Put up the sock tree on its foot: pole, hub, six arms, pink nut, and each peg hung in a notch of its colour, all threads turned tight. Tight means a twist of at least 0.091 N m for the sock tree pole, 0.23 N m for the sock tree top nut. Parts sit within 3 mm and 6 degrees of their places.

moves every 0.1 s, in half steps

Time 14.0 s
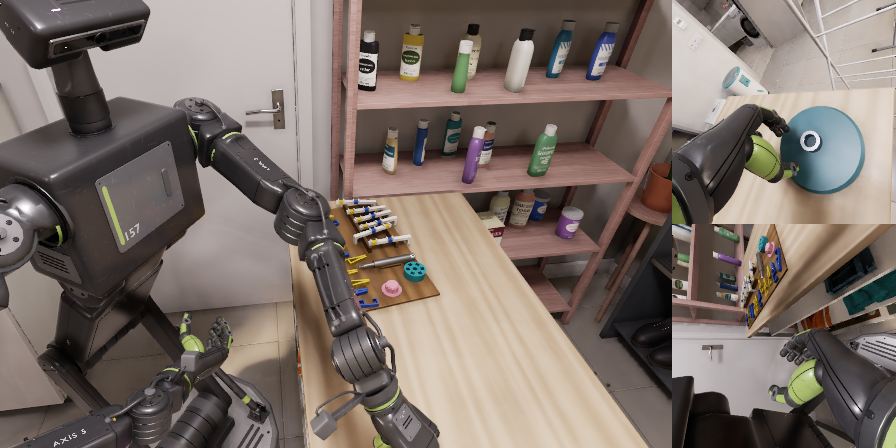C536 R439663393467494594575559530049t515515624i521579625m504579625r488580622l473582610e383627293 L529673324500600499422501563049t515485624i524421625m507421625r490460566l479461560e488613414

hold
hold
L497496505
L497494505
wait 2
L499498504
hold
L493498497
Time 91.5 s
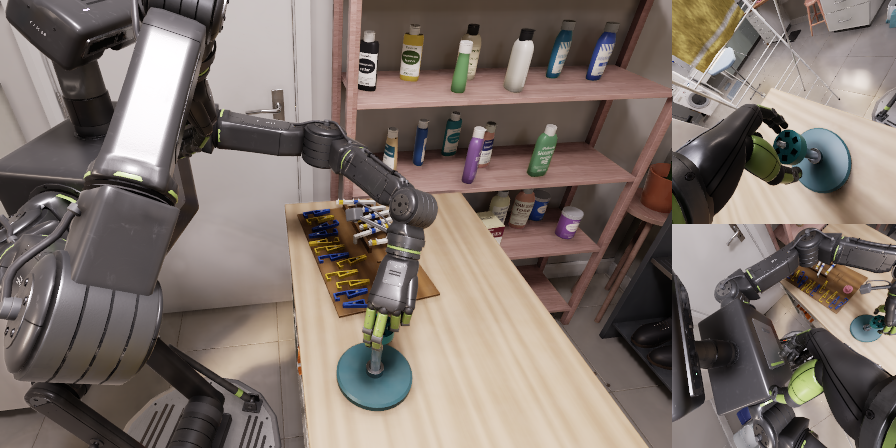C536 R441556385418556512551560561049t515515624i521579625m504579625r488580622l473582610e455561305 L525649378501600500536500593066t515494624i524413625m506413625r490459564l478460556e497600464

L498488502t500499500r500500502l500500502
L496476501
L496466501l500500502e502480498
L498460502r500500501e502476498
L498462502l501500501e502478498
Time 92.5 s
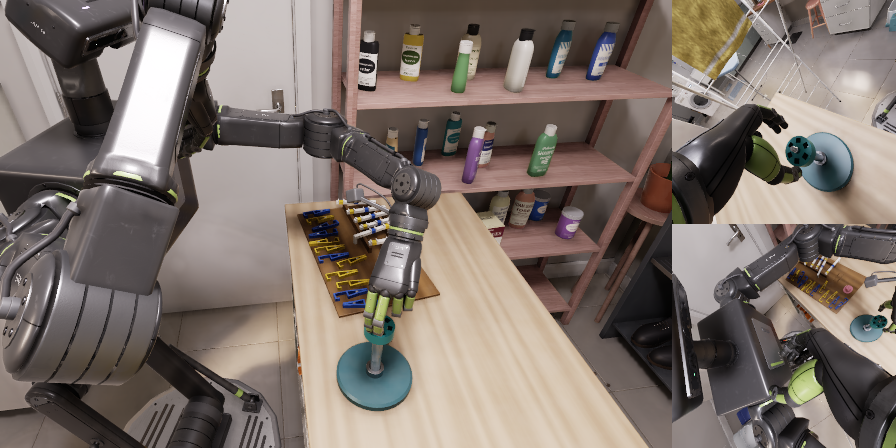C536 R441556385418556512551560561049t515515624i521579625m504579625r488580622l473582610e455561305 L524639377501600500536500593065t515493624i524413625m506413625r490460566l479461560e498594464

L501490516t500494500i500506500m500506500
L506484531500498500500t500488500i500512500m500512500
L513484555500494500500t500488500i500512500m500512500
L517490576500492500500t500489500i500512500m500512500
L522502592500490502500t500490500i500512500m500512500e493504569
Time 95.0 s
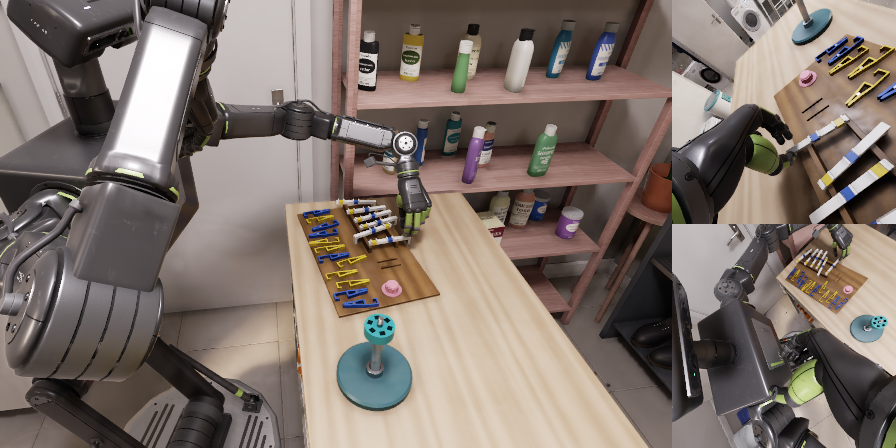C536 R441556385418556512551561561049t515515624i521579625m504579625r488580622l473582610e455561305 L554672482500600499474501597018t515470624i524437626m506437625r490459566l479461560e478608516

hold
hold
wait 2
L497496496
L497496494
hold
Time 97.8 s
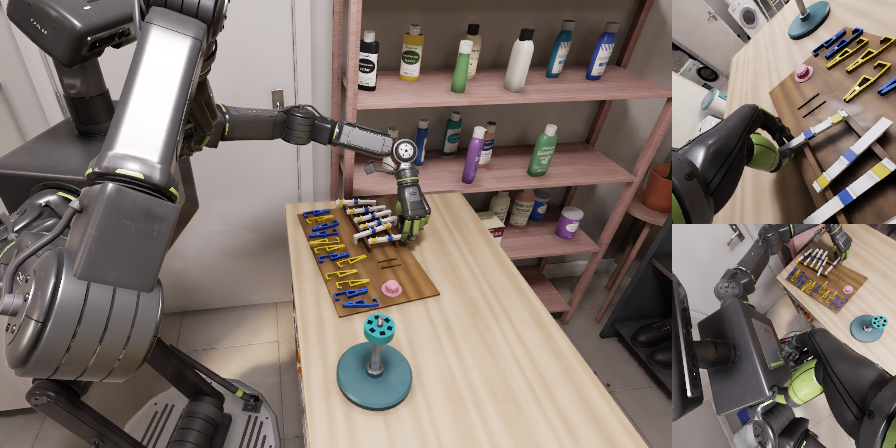C536 R441556385418556512551561561049t515515624i521579625m504579625r488580622l473582610e455561305 L554675482499600500474500597006t515464624i524443626m506443625r490459562l479460556e479610514

L490450478500502500500r500500497l500500498
L481444455500506500500
L472448430498510500500r500499497l500500498
L467456413498512500500
L463462405498514500500r500499497l500499498
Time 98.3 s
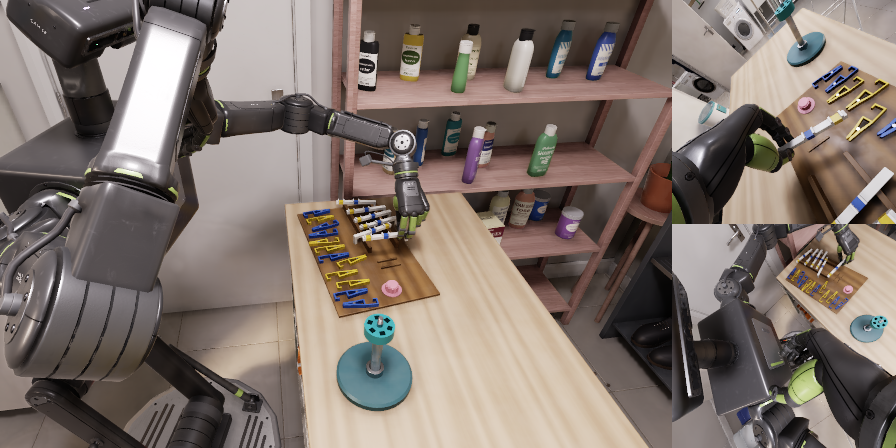C536 R441556385418556512551561561049t515515624i521579625m504579625r488580622l473582610e455561305 L548662465499600500482500598006t515464624i523443626m506443625r490459558l479461553e477605518

L465462405498516500500e517488484
L465464403498518500500e522486477
L463464403498520500500r499499499l500499499e523490473
L463464405498520502500e526490466
L465464405498520502500e529492460
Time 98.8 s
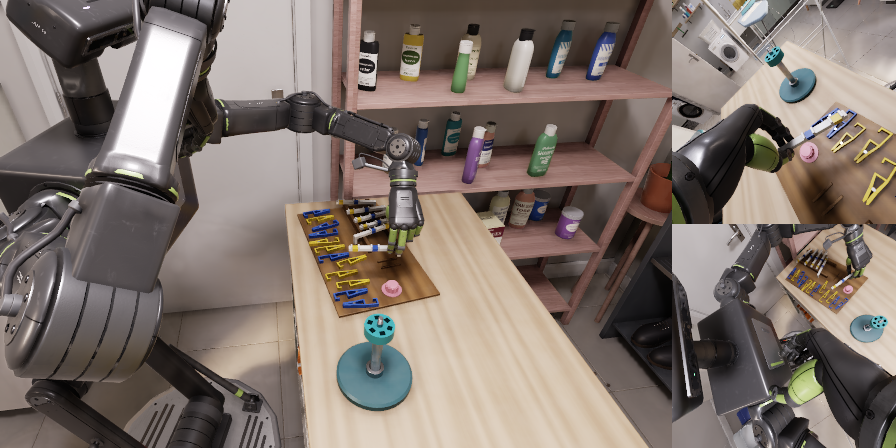C536 R441556385418556512551561561049t515515624i521579625m504579625r488580622l473582610e455561305 L538653439498600499500501600006t515464624i523443626m506443625r490458556l478459552e483601512

L465466403498520502500e532490453
L465466405497518505500
L463464405497518507500
L465464405497520505500
L465466405495518505500
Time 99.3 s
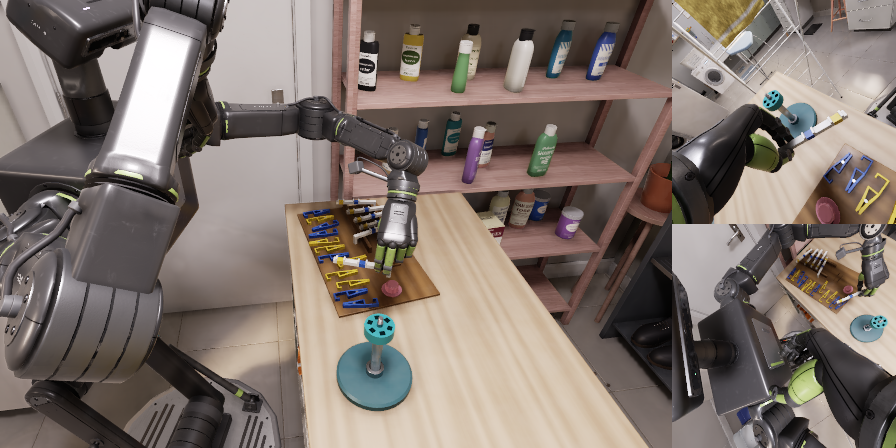C536 R441556385418556512551561561049t515515624i521579625m504579625r488580622l473582610e455561305 L528644412494600497519504598006t515464624i523443626m506443625r490458556l478459551e491599497

L466466407495516507500e527486430
L468466406497516507500
L468468406497516505500
L466474411496514503500
L470482418498510502500
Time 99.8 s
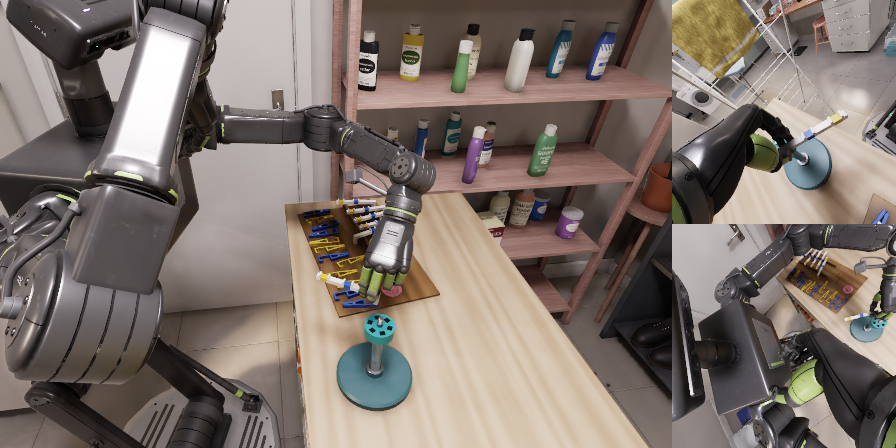C536 R441556385418556512551560561049t515515624i521579625m504579625r488580622l473582610e455561305 L519636386488599496532508594006t515464624i523443626m506443625r490458556l478459551e497596476

L479500445498506502500
L489516474498504500500
L495514495
hold
L498498502
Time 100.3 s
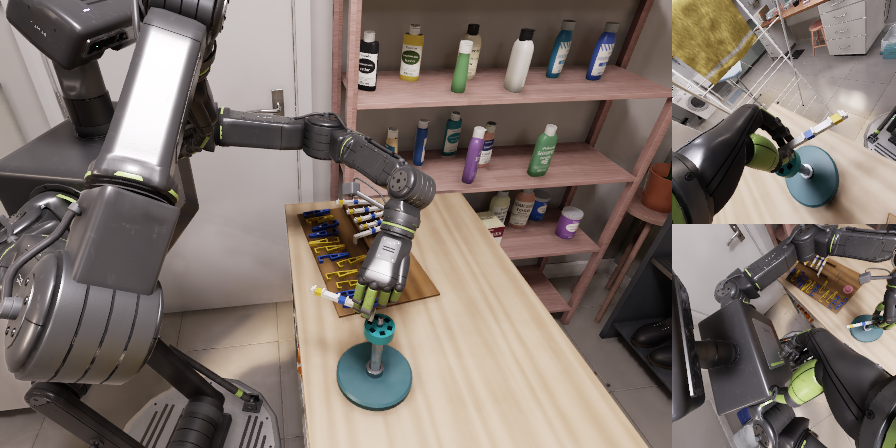C536 R441556385418556512551560561049t515515624i521579625m504579625r488580622l473582610e455561305 L517638380487599496535509593006t515464624i523443626m506443625r490458556l478459551e498598469

hold
hold
L497504507497498505500e502502500
L498508509496498509500
L500510508
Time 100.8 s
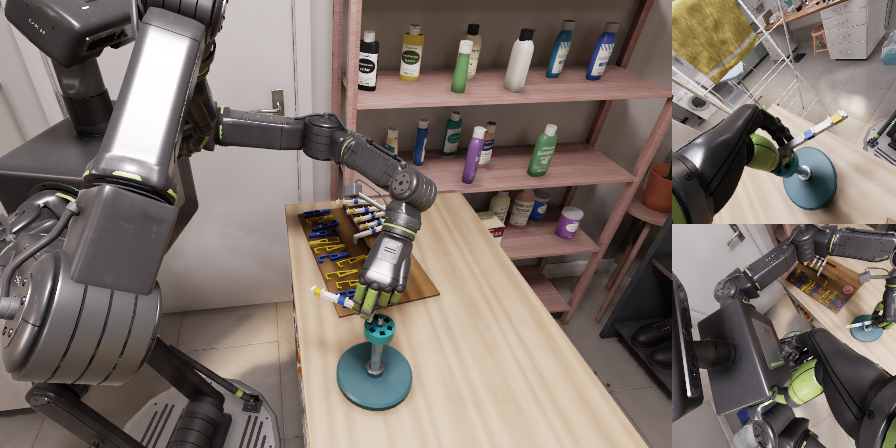C536 R441556385418556512551560561049t515515624i521579625m504579625r488580622l473582610e455560305 L517640381484598494533512594006t515464624i523443626m506443625r490458556l478459551e497599470

L499508506498500502500
L499502504
L498500502
L498500500502500498500
L496502501503500495500
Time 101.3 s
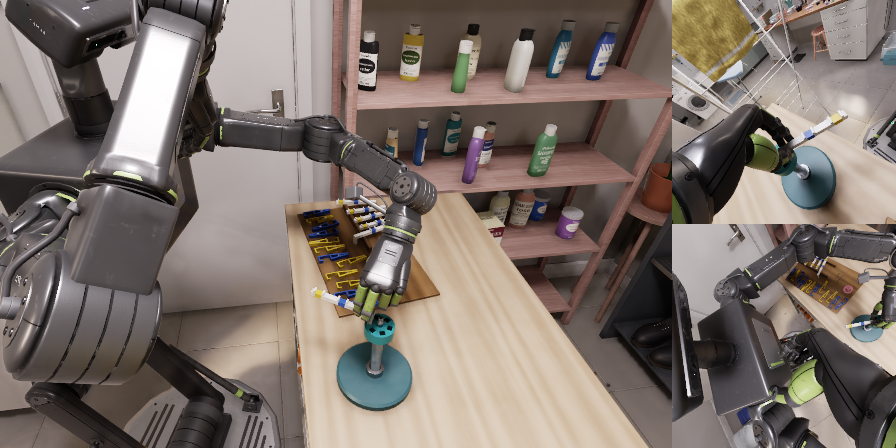C536 R441556385418556512551560561049t515515624i521579625m504579625r488580622l473582610e455561305 L517641381484599494533511594006t515464624i523443626m506443625r490458556l478459551e497600470

L496502499505500493500
L496500499505500493500
L496498501503500495500
hold
hold
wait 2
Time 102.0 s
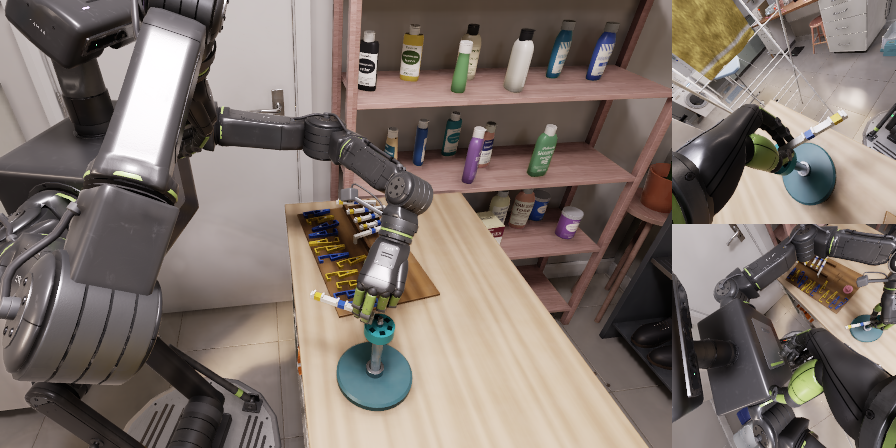C536 R441556385418556512551560561049t515515624i521579625m504579625r488580622l473582610e455561305 L517642381488599497534507594006t515464624i523443626m506443625r490458556l478459551e497598470

L497500505
hold
Lt501482494r500499499l500499499
hold
hold
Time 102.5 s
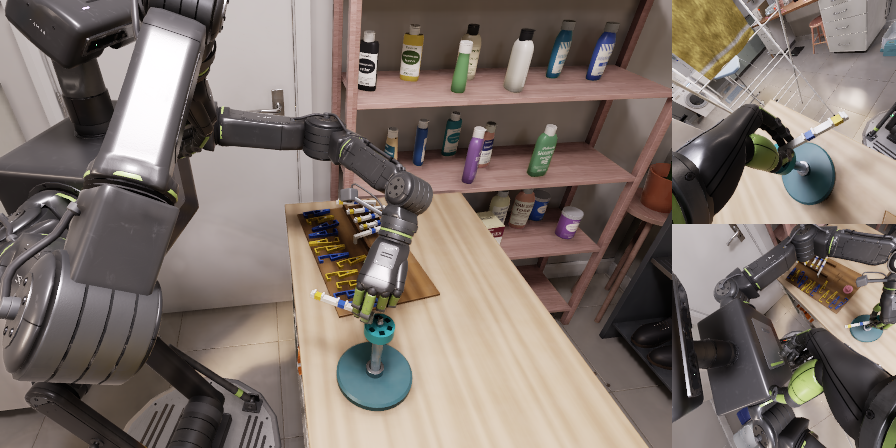C536 R441556385418556512551560561049t515515624i521579625m504579625r488580622l473582610e455561305 L517642381488599497534507594006t514464624i523444626m506443625r490457556l478458551e497599470

L498500502502502498500
L496502501504506497500
L496504501506506497500
L496506501
L496506501500502498500
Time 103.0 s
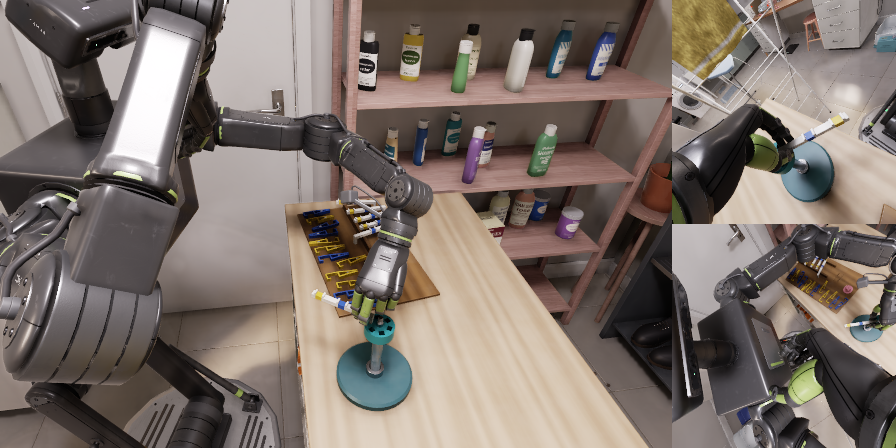C536 R441556385418556512551560561049t515515624i521579625m504579625r488580622l473582610e455561305 L517643381490599500537503593006t514464624i523444626m506443625r490457555l478458551e497598469

L496508503
L496508503
L498508502
L498506502
hold
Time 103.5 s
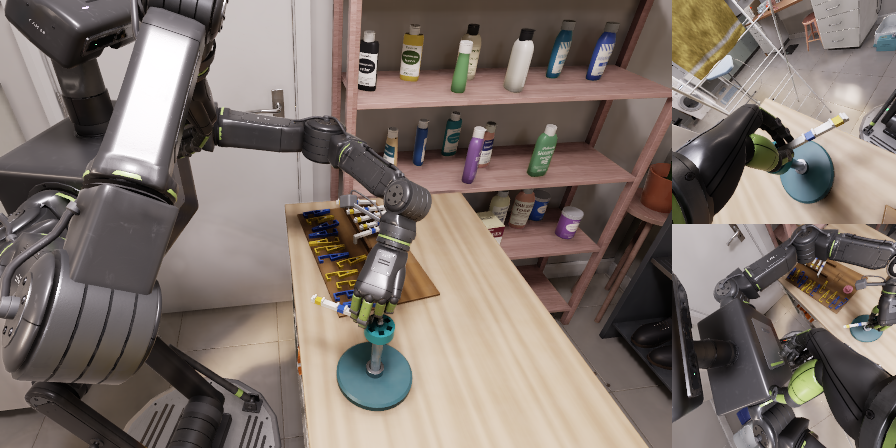C536 R441556385418556512551560561049t515515624i521579625m504579625r488580622l473582610e455561305 L517645381490600499537504593006t514464624i523444626m506443624r490457555l478458551e497600469

Lt503481493
hold
hold
L498498502500500500500
hold
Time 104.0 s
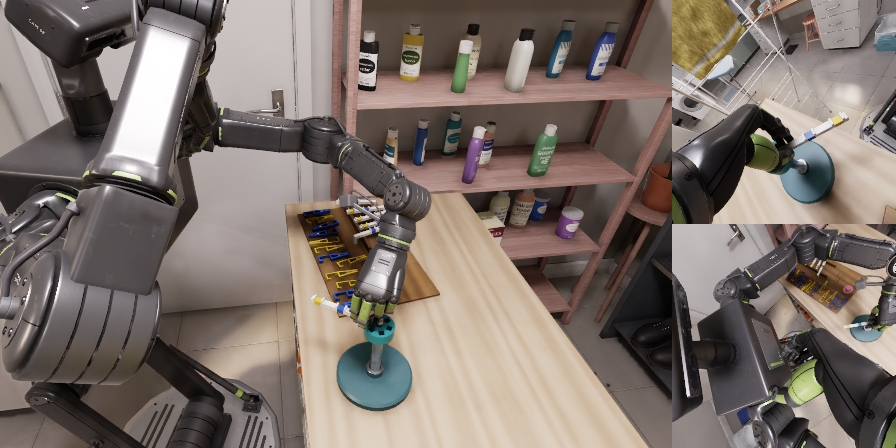C536 R441556385418556512551560561049t515515624i521579625m504579625r488580622l473582610e455561305 L517645381490600499538504593006t514464624i523444626m506443624r490457555l478458551e497600469

hold
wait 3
L498498502
hold
Lt502486495i499508497m500506498
L498502502t501495498i500503499m500502499
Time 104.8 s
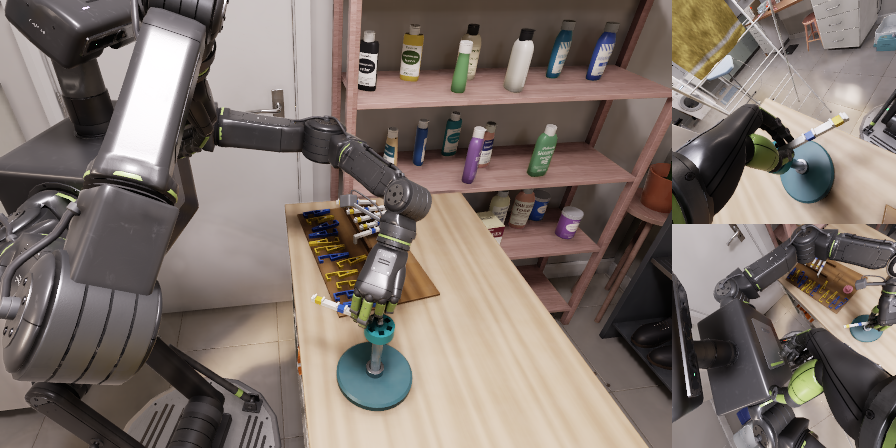C536 R441556385418556512551560561049t515515624i521579625m504579625r488580622l473582610e455561305 L517645381490600499537504593006t514465624i524444626m506443625r490457555l478458551e497600469

L498504502t500501500i500499500m500499500
Lt500503500i500496500m500497500
L498504502t500504500i500494500m500494501
Lt500504500i500494500m500493501r500502504l501502503
Lm500492502r500501503l501503505
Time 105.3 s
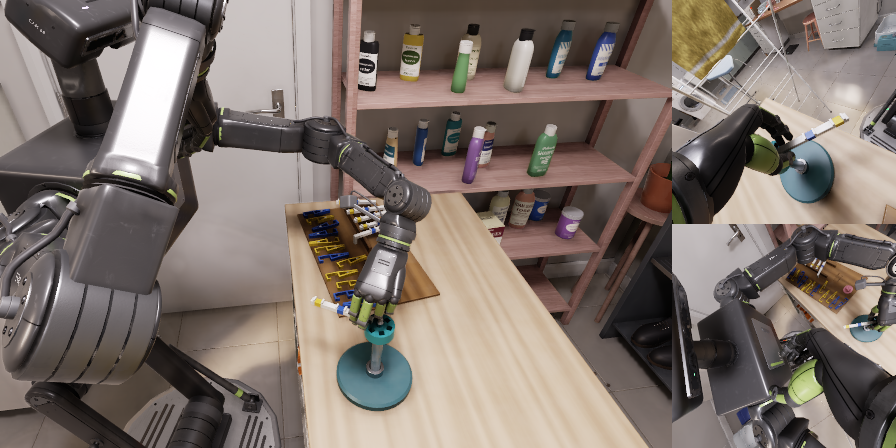C536 R441556385418556512551560561049t515515624i521579625m504579625r488580622l473582610e455561305 L517646381490600499537504593016t514470624i524438626m506440623r490458557l478459552e497600469

Lt501501500m500492502r500502507l501502506
Lm500492503r500501504
Lm500492503l500500504
L496498501r500500502l500500502
L496484501m501493503r500500502l500500502
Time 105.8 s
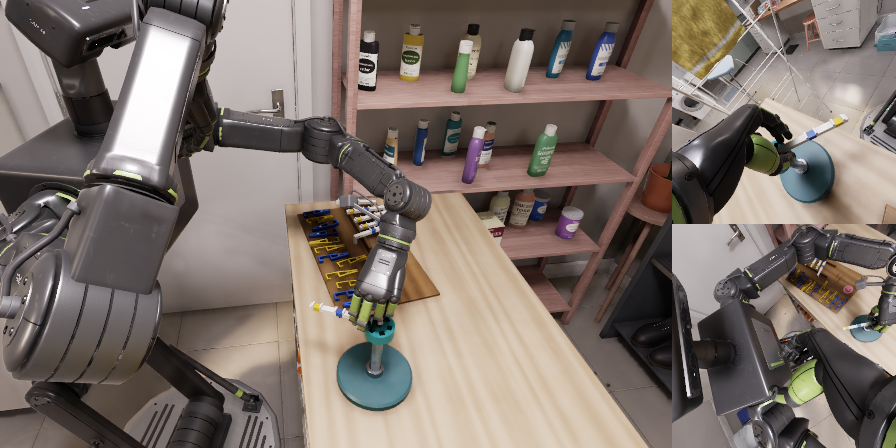C536 R441556385418556512551560561049t515515624i521579625m504579625r488580622l473582610e455561305 L517645381490600499537504593021t515470624i524436626m506433625r490459563l478461558e497600469

L500468508r500500502l501500501
L505460538500496500500m500503500r500500502
L512462573498492500500m500506499r500500502
L519478596494490503500e489498582
L523498608493488505500m500503499e481506589
